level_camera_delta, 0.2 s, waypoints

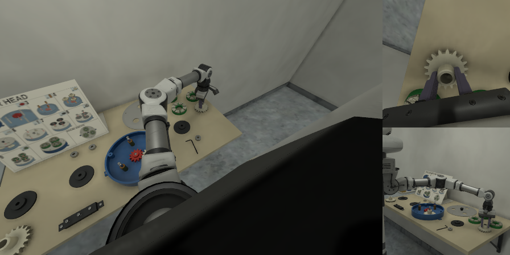R 68 569 634, -1 100 0, -36 -1 -93, 34. Base. Camera 603, 0 79 61, 100 0 0

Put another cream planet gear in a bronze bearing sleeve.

R500492500500500500466 B500500500
